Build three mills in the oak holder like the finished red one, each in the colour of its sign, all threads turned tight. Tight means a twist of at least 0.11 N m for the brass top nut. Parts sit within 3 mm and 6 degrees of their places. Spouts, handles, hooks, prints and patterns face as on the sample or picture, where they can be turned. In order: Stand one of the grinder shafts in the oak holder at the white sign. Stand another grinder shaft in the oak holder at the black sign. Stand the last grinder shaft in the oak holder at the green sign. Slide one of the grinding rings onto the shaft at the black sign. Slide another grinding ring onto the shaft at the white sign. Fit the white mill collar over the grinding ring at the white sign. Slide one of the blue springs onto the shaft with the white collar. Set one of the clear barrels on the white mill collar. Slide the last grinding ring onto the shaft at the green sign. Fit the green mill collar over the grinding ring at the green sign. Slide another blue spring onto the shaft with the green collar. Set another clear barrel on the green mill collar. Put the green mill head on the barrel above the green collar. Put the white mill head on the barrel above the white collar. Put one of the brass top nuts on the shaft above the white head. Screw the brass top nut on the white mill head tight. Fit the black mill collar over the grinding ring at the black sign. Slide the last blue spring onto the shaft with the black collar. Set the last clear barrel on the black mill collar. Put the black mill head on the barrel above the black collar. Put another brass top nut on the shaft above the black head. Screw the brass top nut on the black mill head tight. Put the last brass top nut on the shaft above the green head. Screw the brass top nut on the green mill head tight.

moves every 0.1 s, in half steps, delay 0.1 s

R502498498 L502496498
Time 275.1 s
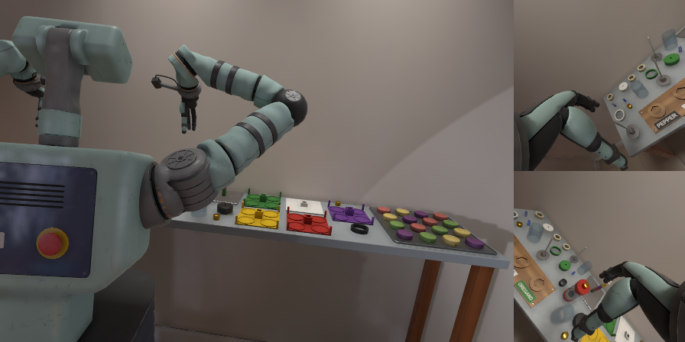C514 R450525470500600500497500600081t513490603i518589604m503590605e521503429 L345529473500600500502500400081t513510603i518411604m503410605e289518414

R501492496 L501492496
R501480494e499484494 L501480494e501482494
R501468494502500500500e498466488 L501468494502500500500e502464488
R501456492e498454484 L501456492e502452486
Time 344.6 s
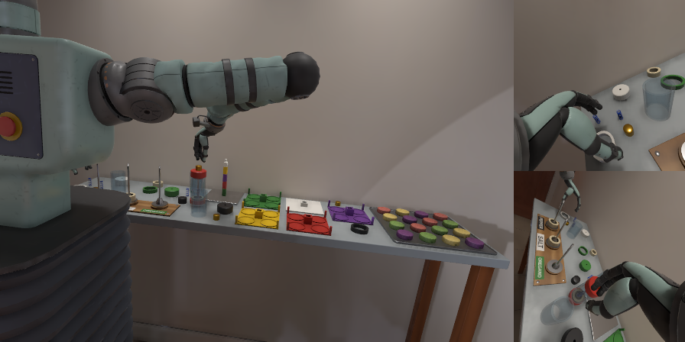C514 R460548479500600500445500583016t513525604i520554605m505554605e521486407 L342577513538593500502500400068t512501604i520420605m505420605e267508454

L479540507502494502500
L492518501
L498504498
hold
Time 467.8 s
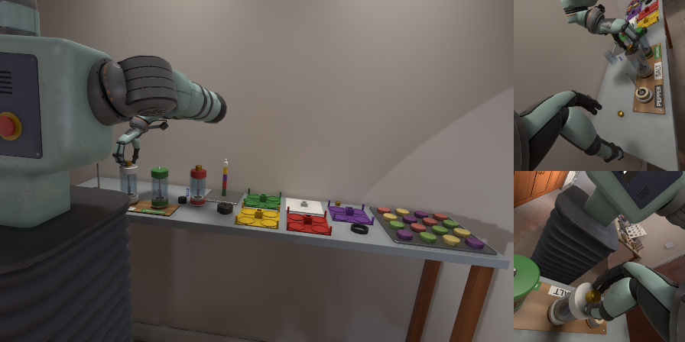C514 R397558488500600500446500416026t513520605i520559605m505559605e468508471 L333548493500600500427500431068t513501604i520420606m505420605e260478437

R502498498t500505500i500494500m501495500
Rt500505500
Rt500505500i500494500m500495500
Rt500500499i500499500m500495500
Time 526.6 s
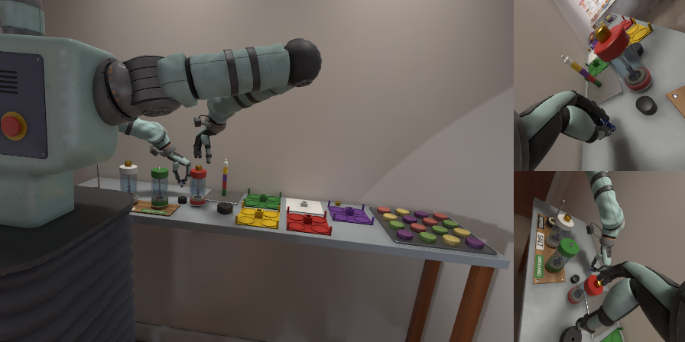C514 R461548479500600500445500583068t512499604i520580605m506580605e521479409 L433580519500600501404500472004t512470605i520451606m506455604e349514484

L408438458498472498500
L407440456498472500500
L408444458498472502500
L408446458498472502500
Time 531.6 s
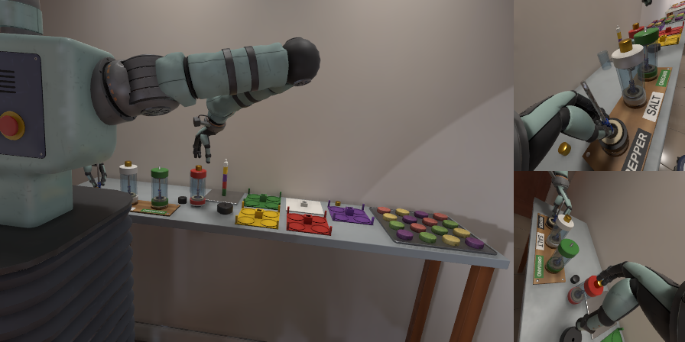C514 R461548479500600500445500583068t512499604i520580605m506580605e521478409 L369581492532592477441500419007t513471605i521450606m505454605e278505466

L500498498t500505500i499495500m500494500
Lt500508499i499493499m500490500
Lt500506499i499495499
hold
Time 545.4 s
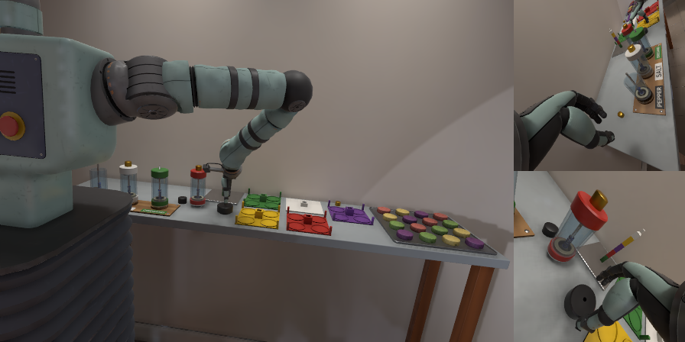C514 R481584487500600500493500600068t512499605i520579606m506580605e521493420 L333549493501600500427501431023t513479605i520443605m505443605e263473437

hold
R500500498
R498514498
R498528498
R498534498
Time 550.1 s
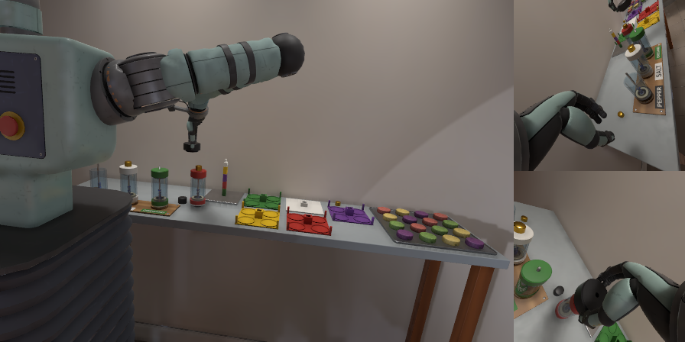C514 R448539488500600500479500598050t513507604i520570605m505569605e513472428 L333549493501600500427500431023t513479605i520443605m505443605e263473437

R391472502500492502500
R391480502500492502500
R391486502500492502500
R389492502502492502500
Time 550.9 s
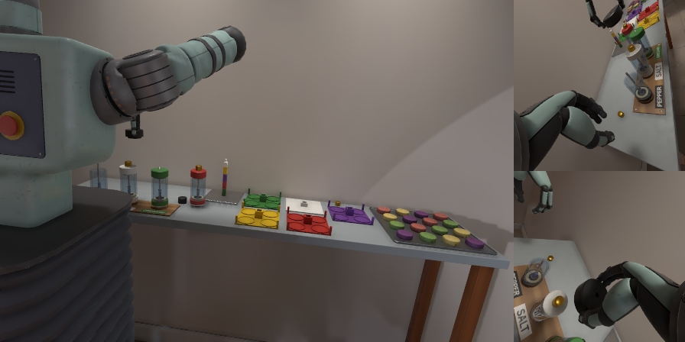C514 R399533490501600499469501595050t513507604i520570605m505569605e477465462 L333549494501600500427500431023t513479605i520443605m505443605e263473437

R401536501502492502500
R411550502502492502500
R426558502500492502500
R452554502500494502500e450544517
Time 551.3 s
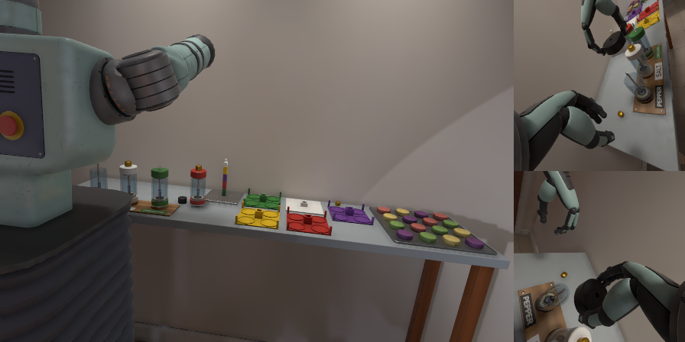C514 R377542491501600500463501593050t513507604i520570605m505569605e456471470 L333549494501600500427501431023t513479605i520443605m505443605e263473437

R480542501502496502500
R496522499
hold
R504498497500500502500t499508500
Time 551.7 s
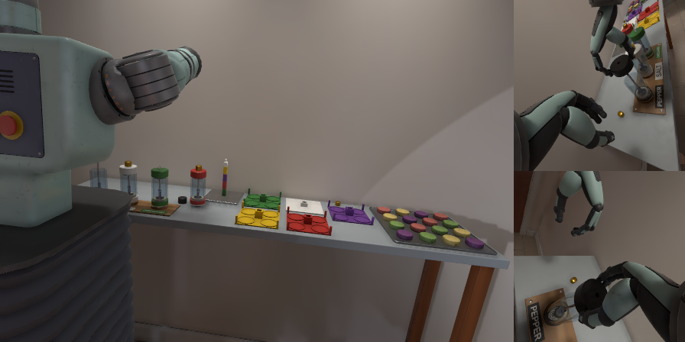C514 R369551491501600500460500592050t513507604i520570605m505569605e448478473 L333549494501600500427501431023t513479605i520443605m505443605e263473437

hold
R502498500
R504506499502500502500
R506514499503500504500
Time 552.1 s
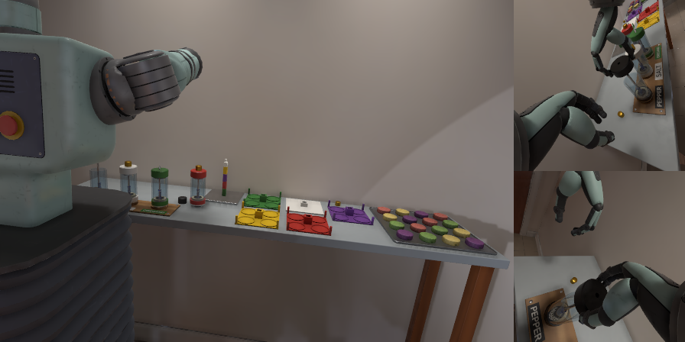C514 R369552491500600500460500592050t512507604i520570605m505569605e449479473 L333549493501600500427501431023t513479605i520443605m505443605e263473437

R506516499
R504516499
R502522498
R501526496
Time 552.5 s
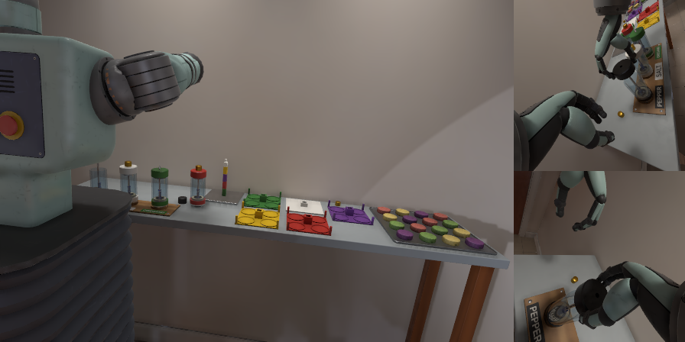C514 R370556492498600501460498592050t512507604i520570605m505569605e449483474 L333549494501600500427501431023t513479605i520443605m505443605e263473437

R502528498
R502528498
R502522498
R504516497t500507500i500498500m500496499
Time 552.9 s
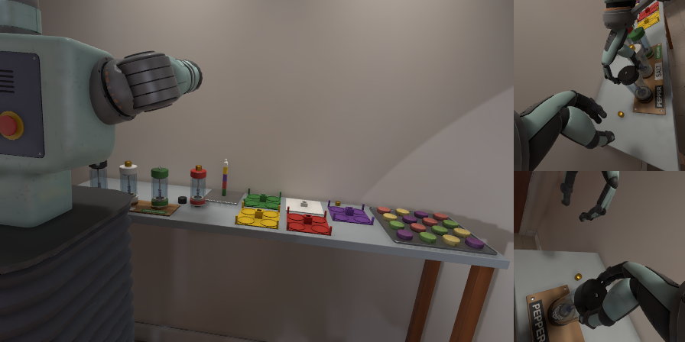C514 R370562492498600501460499592050t512507604i520570605m505569605e448487474 L333549494501600500427501431023t513479605i520443605m505443605e263473437

Rt500502500i500499500m500499500
R502500498t500499500i500501500m500501500
Rt500499500i500502500m500501500
Rt500498500i500502500m500502500
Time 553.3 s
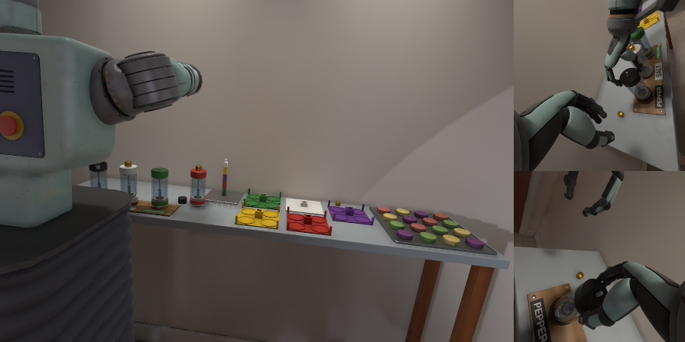C514 R370564492498600501460498592052t512506604i520570605m506570605e448489475 L333549493501600500427501431023t513479605i520443605m505443605e263473437

Rt500497500i500503500m500503500
Rt500494500i500506500m500507500
Rt500494500i500507500m500508500
Rt500496500
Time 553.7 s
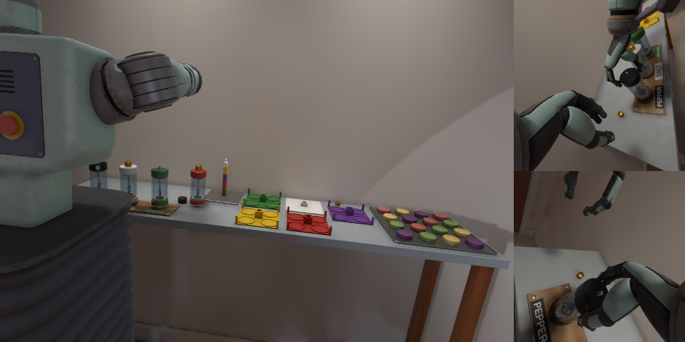C514 R370565492498600501460499592061t512502604i520575605m506575605e448489475 L333549494501600500427501431023t513479605i520443605m505443605e263473437

hold
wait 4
R503496496
hold
hold
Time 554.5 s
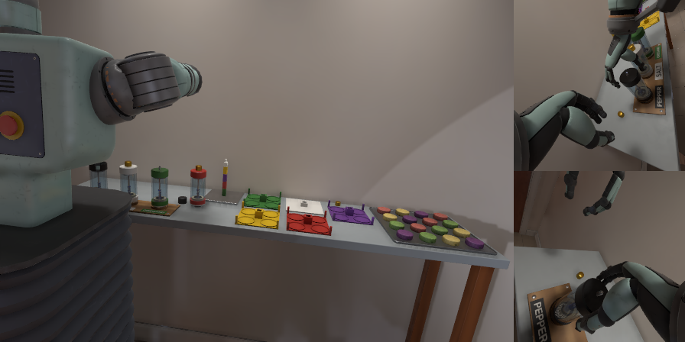C514 R370564492498600501460498592068t512499604i520579605m506579605e448489475 L333549494501600500427501431023t513479605i520443605m505443605e263473437

hold
R502484498 L511508505500498502500t500504500i500496500m500496500
R506470497 L520520516500496502500
R524466495 L530536528500494500500
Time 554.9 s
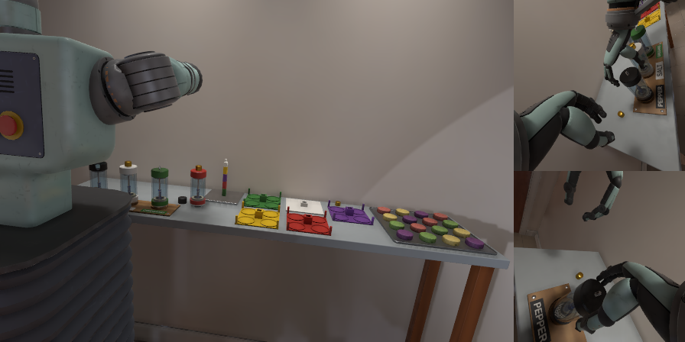C514 R370562491498600501460498592068t512499604i520579605m506579605e449488474 L334550495500600500428500431026t513480605i520441605m506441605e264473439

R545470492500498500500 L539552537500492500500
R571474489500496500500 L546560542502490500500e539532582
R593476486500494500500 L548566544502490500500e543544579
R605478482498494498500 L548570544502490500500
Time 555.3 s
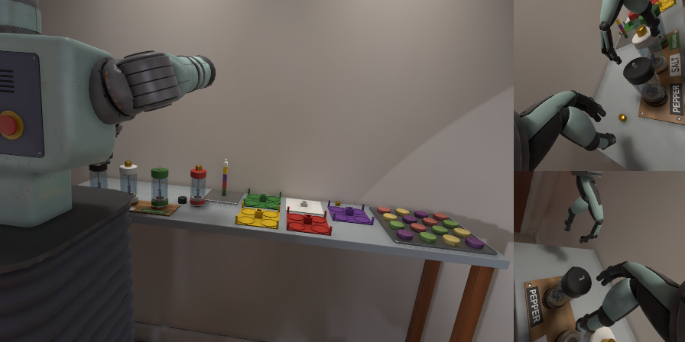C514 R382556490498600501458498591068t512499604i520579605m506579605e459483473 L342563504500600500433500426031t512482605i520439605m506439605e271477455

R609482482498494498500e602474460 L544570543502490500500
R609484482500494498500 L537570537502490500500
R607486482500494498500 L532566530502490500500
R607486482500494498500 L521552519502492500500
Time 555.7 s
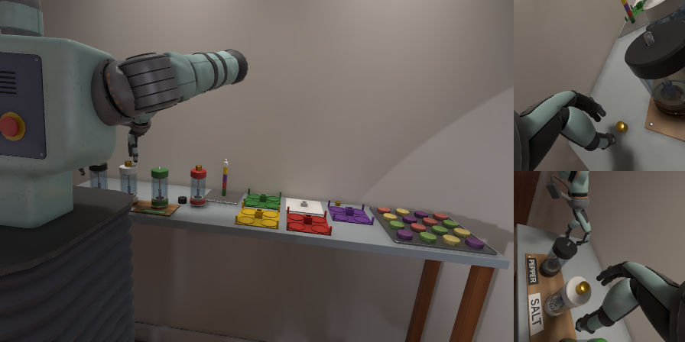C514 R408553486498600501453498588068t512499604i520579605m506579605e488477461 L352581513500600499439500421031t512482605i520439605m506439605e282494470

R609488484498494498500 L511536509502494500500
R611490481498494498500 L504518501
R609488482500494498500e576484399
R607490482500494498500e565482395
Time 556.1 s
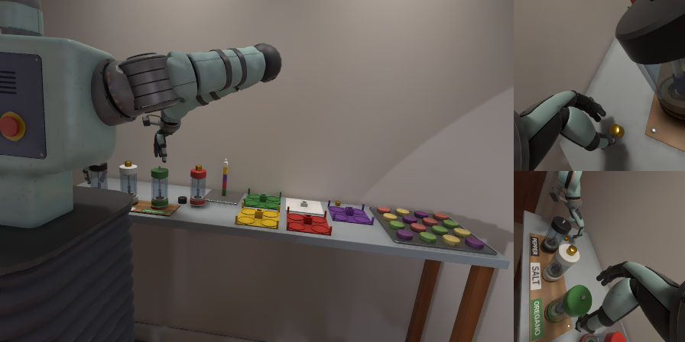C514 R429551483499600500450499586068t512499604i520579605m506579605e504476446 L354586515500600500441500419031t512482605i520439605m506439605e284499472

R607490484e552484392
R603490484498496498500
R595490486498494498500
R573492490500496498500
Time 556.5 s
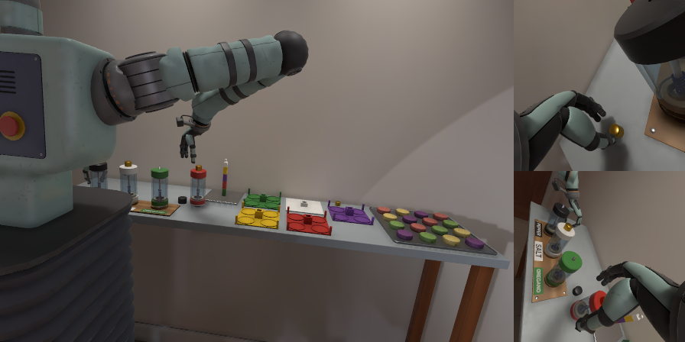C514 R452549480499600500446500584068t512499604i520579605m506579605e516473421 L354586515500600500441500419031t512482605i520439605m506439605e284500472

R550494493
R526496495500498498500
hold
hold
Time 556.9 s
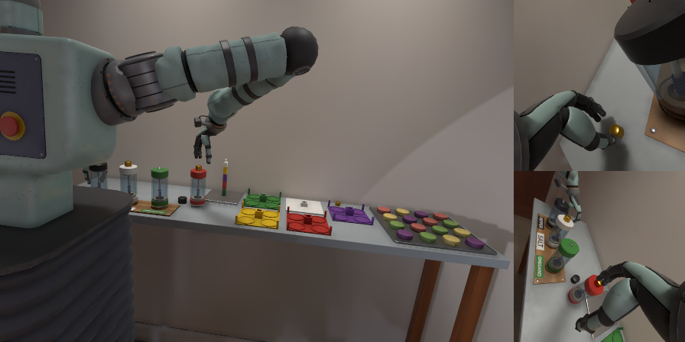C514 R461548479500600500445500583068t512499604i520579605m506579605e519473410 L354586515500600500441500419031t512482605i520439605m506439605e284500472

hold
hold
hold
R498498498 L497496496
hold
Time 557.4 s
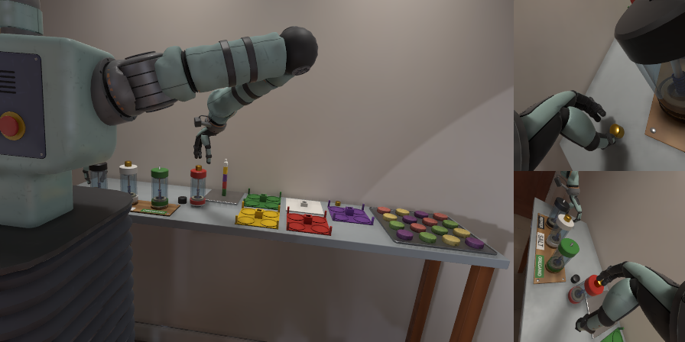C514 R461548479500600500445500583068t512499604i520579605m506579605e519473410 L354586515500600500441500419031t512482605i520439605m506439605e284500472

hold
L500498498
hold
L500500498
L500514498
L500528498
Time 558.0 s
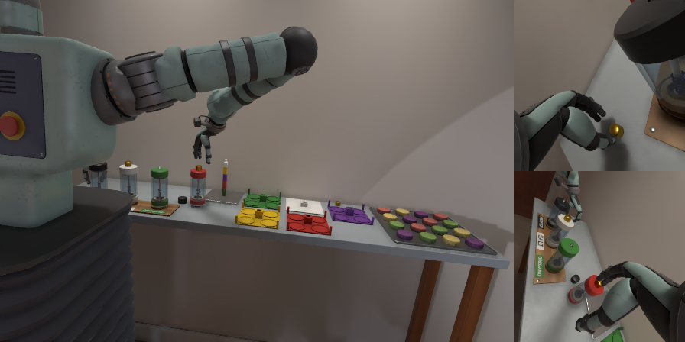C514 R461548479500600500445500583068t512499604i520579605m506579605e519473410 L354587515500600500441500419031t512482605i520439605m506439605e284501472

L500534498
L500534500
L500520498
hold
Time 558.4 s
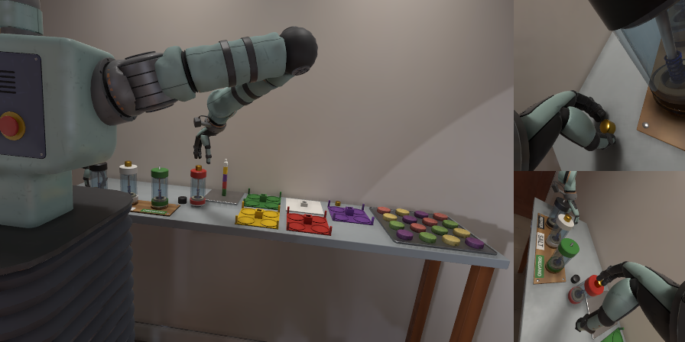C514 R461548479500600500445500583068t512499604i520579605m506579605e519473410 L354594515500600500441500419031t512482605i520439605m506439605e285507472

L500498498
L500498498t500495500i500503500m500503500
Lt500493500i500505500m500506500
Li500505500
Lt500493500i500505500m500506500
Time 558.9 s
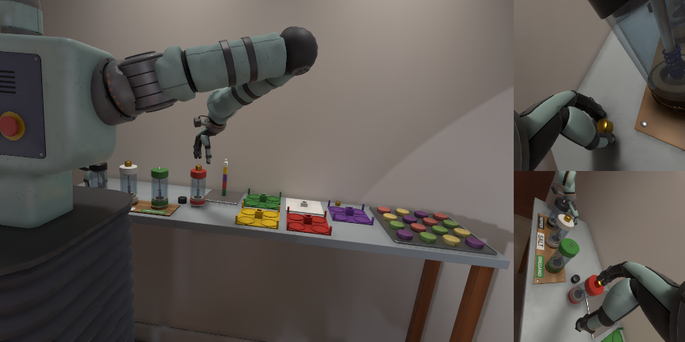C514 R461548479500600500445500583068t512499604i520579605m506579605e519473410 L354594515500600500441500419024t512479605i520442605m506442606e285507472

Lt500494500i500505500m500506500
Lt500494500i500505500m500506500
Lt500499499i500506500m500501499
Lt501493498i500502499m500502498
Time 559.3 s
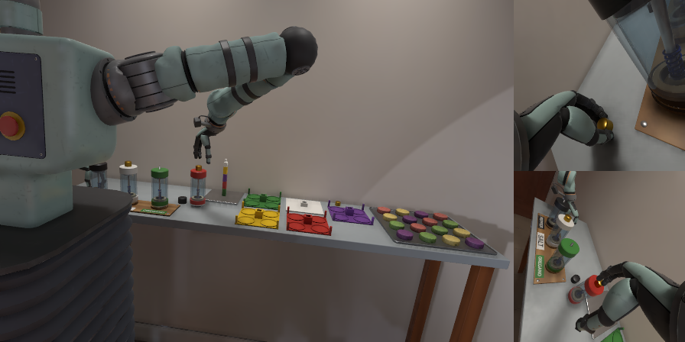C514 R461548479500600500445500583068t512499604i520579605m506579605e519473410 L354594515500600500441500419017t512476606i520446606m506447606e285506472

Lt501488497i499503499m500504498
Lt502484495i499504498m499506498
Li499505498
Li499507498m499507498
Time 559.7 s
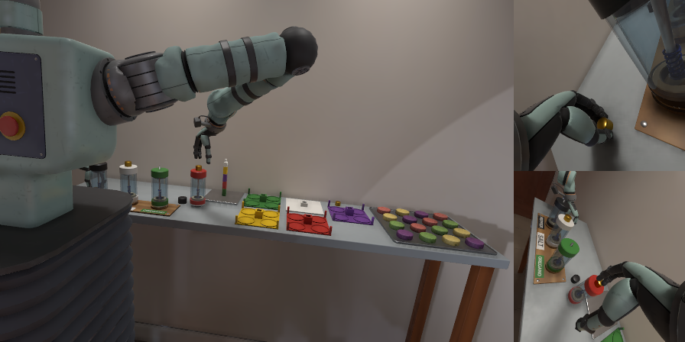C514 R461548479500600500445500583068t512499604i520579605m506579605e519473410 L354594515500600500441500419015t513474605i520446606m505447605e285507472

Lt501487496m500507497
hold
hold
L500484498
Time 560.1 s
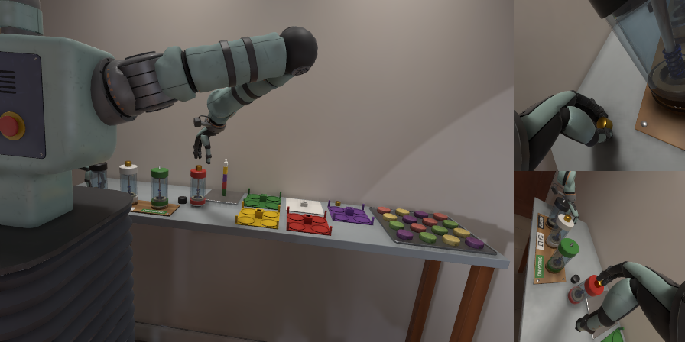C514 R461548479500600500445500583068t512499604i520579605m506579605e519473410 L354594515500600500441500419014t513474604i521446605m505447605e285507472

L500468498e501470504
L499446496
L503428492
L510414483
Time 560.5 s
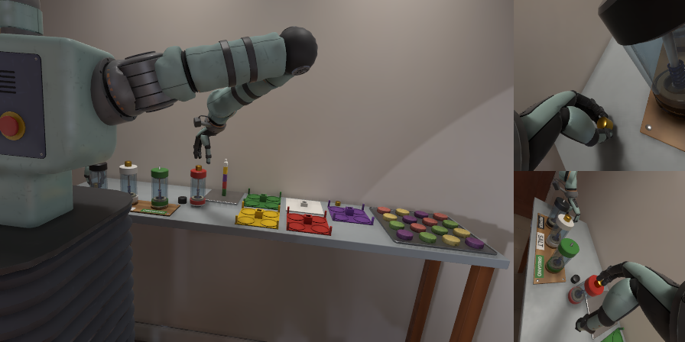C514 R461548479500600500445500583068t512499604i520579605m506579605e519473410 L354588515500600500441501419014t513474605i521446606m505447605e284501472

L517404474
L524404465
L530408456e505438491
L535416447
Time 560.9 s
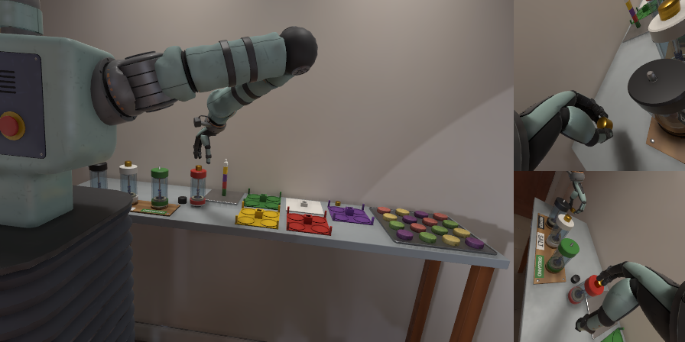C514 R461548479500600500445500583068t512499604i520579605m506579605e519473410 L358566508500600501441501419014t513474605i521447606m505447605e282485469

L541426440
L542444438
L539464440
L527490458
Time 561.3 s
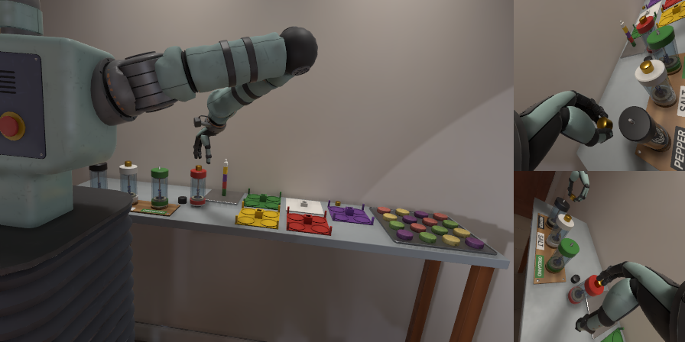C514 R461548479500600500445500583068t512499604i520579605m506579605e519473410 L367553496500600501441501419014t513474605i521446606m505447605e286478470

L515510476
L507512489
hold
hold
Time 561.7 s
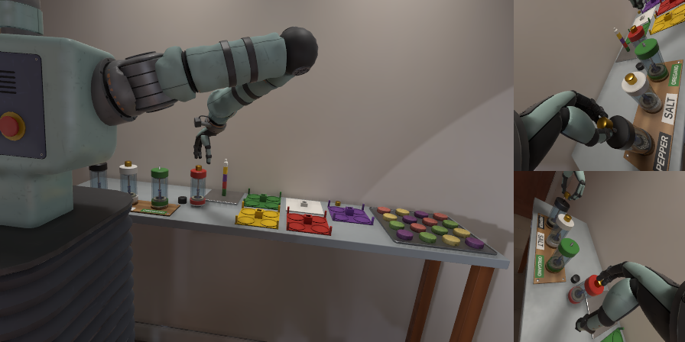C514 R461548479500600500445500583068t512499604i520579605m506579605e519473410 L370554491500600500441500419014t513474605i521446606m505447605e288479472

hold
L497506494498500498500
L495516493495500495500
L496516497
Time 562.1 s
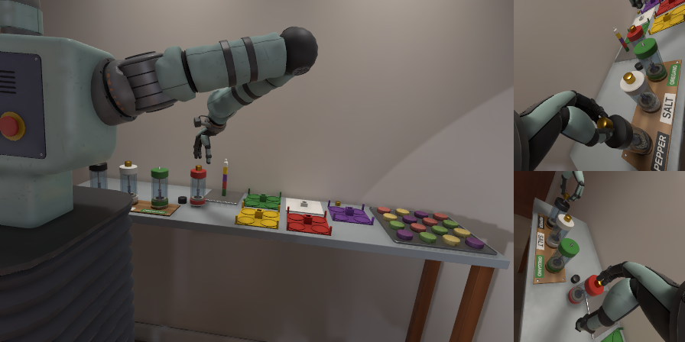C514 R461548479500600500445500583068t512499604i520579605m506579605e519473410 L370555491501600499441500419014t513474605i521446606m505447605e287480472

L496514499
L498514498500500498500
L498516498t500490497i498506498m500504499
L500510498t500497499i499502499m500501500
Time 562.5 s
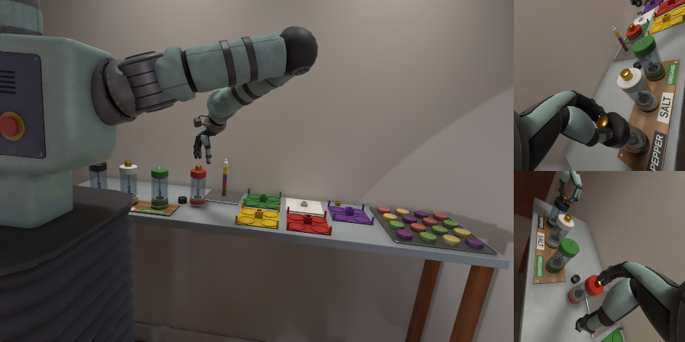C514 R461548479500600500445500583068t512499604i520579605m506579605e519473410 L370559491503600498441500419014t513474605i521446606m505448605e286484472

Lt500501500i500499500m500499500
Lt500501500
Lt500502500i500498500m500498500
Lt500502500i500497500m500497500
Lt500506500i500494500m500493500
Lt500509500i500494500m500490500
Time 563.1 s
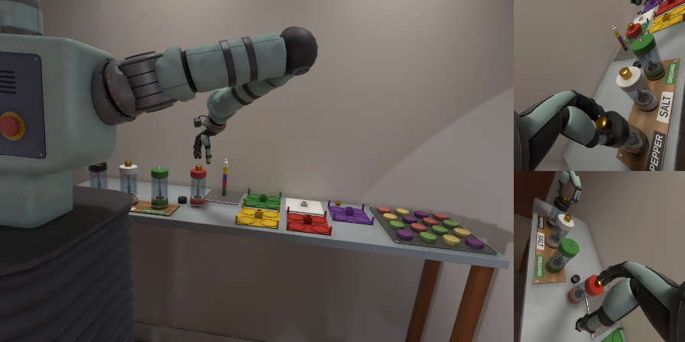C514 R461548479500600500445500583068t512499604i520579605m506579605e519473410 L370560491503600498441500419019t512476605i520444605m505445605e286484472

Lt500509500i500495500m500490501
Lt501508500i499496500m500495501
Li500499500
Lt501500500
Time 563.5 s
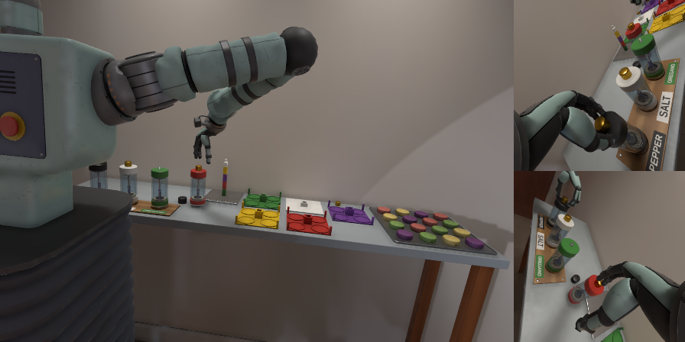C514 R461548479500600500445500583068t512499604i520579605m506579605e519473410 L370560491503600498441500419035t513485605i520438605m505437605e286484472

Lt500497500i500501500m501499500
hold
hold
R480496501500496500500t500503500i500498500m500497500 L498488498
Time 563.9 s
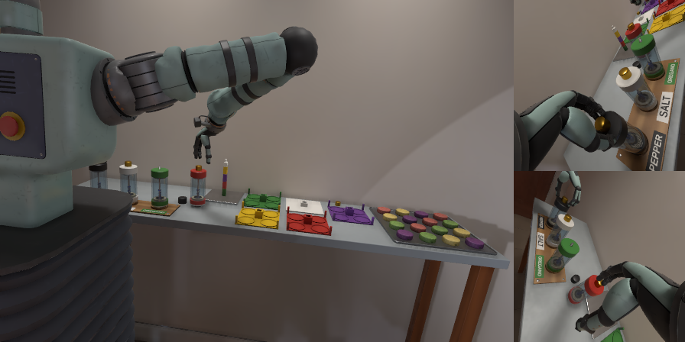C514 R461548479500600500445500583068t512499604i520579605m506579605e519473410 L370560491503600498441500419034t513484604i520438605m506437605e286484472

R456494504500494500500t500509500i500492500m500492500 L496476499m500500501
R428490507500490500500t500513500i500488500m500488500 L487472506502502500500m500502500
R407490510500484500500t500512500i500489500m500488500 L471474512502506502500
R393490512500482500500t500511500i500489500m500489500e458486598 L446474515500508502500
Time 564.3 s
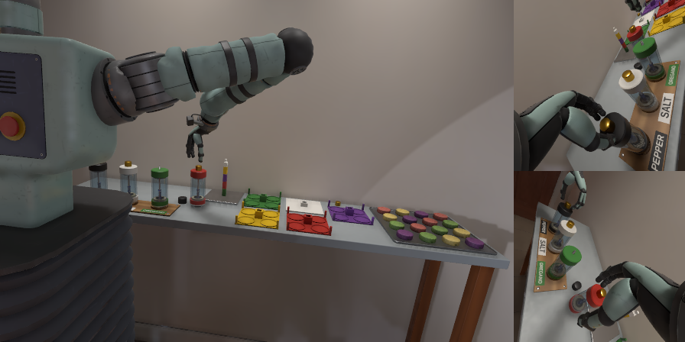C514 R453548480500600500441500581054t512506604i520572605m506573605e517472418 L369556491503600498441501420033t513483604i520438605m506437605e285482470

R389490513500482502500t500503500i500499500m500498500e449486600 L425474516500510502500
R388490511502482502500t500499500i500498500m500499500 L412476507502512502500
R388490511502482500500t500503500i500497500m500498500 L405478500502514502500
R391492512500482500500t500503500i500497500 L408484494500512502500
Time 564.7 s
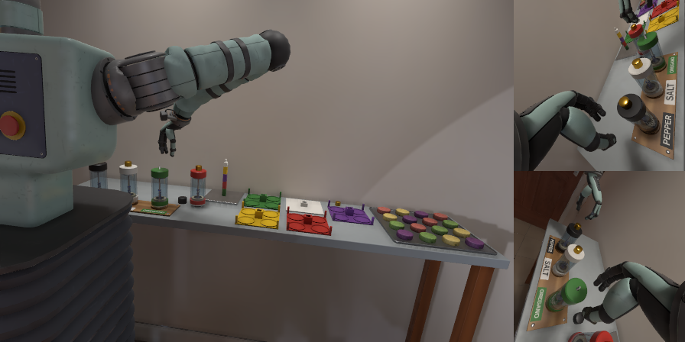C514 R426546484500600500429500570040t512513605i520565606m506565605e502469445 L351551494502600499434501425032t513483604i520438605m506438605e270475452

R391492514500482502500t500501500m500498500 L418486493501512504500
R393494514500484502500t500501500i500499500m500499500 L438492492501510504500
R393496514502482502500t501505499i500496499m500497499e411496560 L461494493500506502500
R393498514502482502500t500501500i500499500m500499500 L481496494
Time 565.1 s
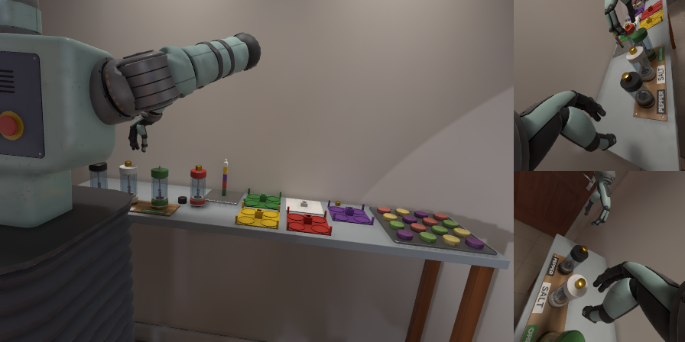C514 R404545486501600499421501562035t512515605i520562606m506562605e488469457 L336549493501600500428500430032t513483604i520438605m506438605e264474440

R395500514500482502500t500501500 L496496497
R397504514500482502500
R405510513502484502500
R433516509502488502500
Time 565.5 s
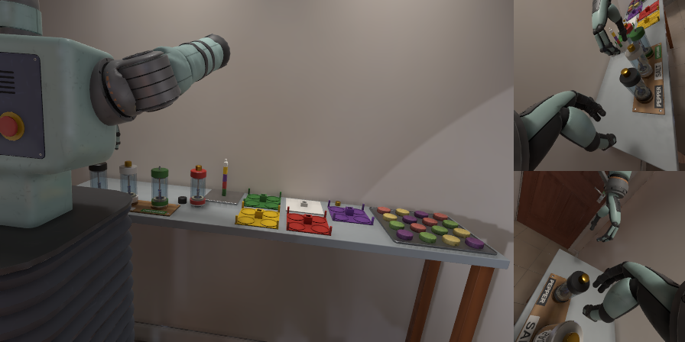C514 R380546489501600499414501550032t513517604i520561605m506561605e466470468 L333548493500600500428500431032t513483604i520438605m506438605e263475437

R460518505502492502500
R484510502
hold
R504498499500500502500
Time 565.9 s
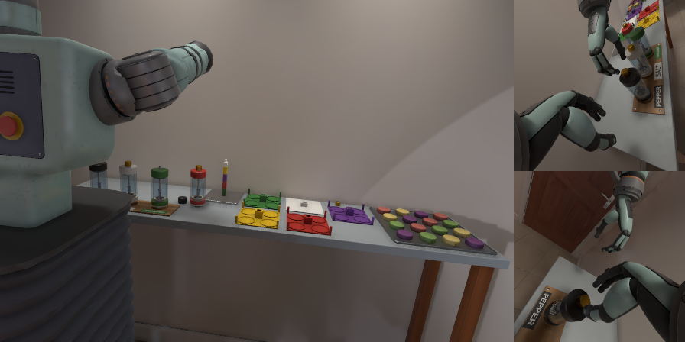C514 R369550491501600500410501545032t513517604i520561605m506561605e456474471 L333548493500600500428500431032t513483604i520438605m506438605e263475437

hold
hold
hold
hold
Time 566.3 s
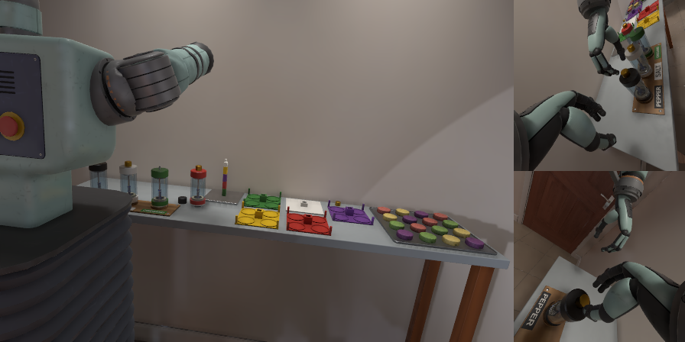C514 R370550491500600500410500544032t513517604i520561605m506561605e457474471 L333548493500600500428500431032t513483604i520438605m506438605e263475437

hold
R506496497 L504498497
hold
hold
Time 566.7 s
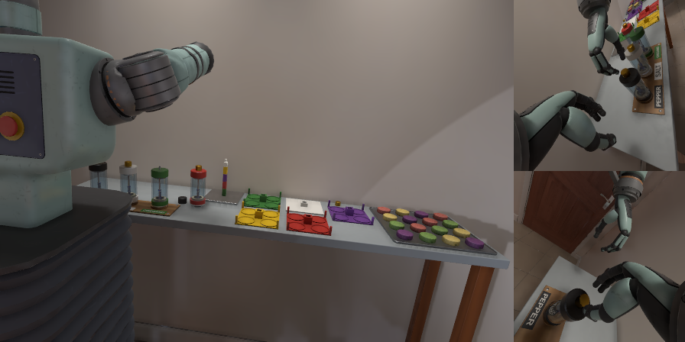C514 R370550491500600500410500544032t513517604i520561605m506561605e457474471 L333549493500600500428500431032t513483604i520438605m506438605e263475437

hold
hold
Re513536508
R501498496e530578512 Le503494504
R502498498e532596510
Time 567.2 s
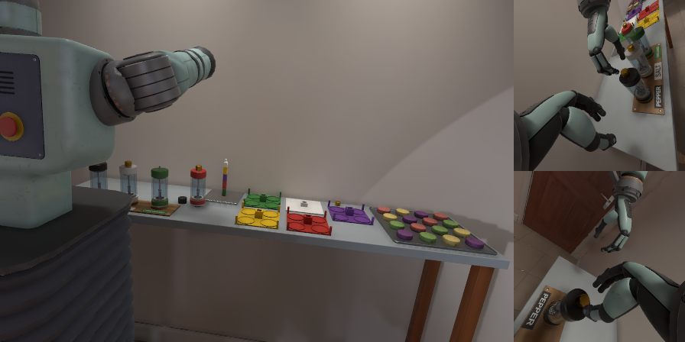C514 R370550491500600500410500544032t513517604i520561605m506561605e458477472 L333549493500600500428500431032t513483604i520438605m506438605e263475437

Re525600505
Re516606500
Re507608493
Re498602488
